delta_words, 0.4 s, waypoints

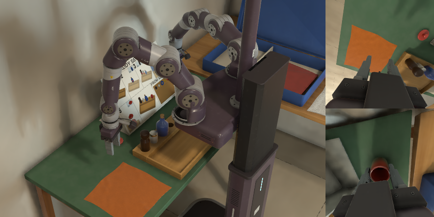R 60 1443 2133, 1 100 -1, 59 0 81, 52. L -209 1311 1390, 0 100 0, 36 0 93, 48. Base. Camera 2293, 0 62 78, 100 1 0

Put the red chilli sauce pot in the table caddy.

R right 21 up 61 near 49 tipaway 0 close 10 L away 1 B500500500
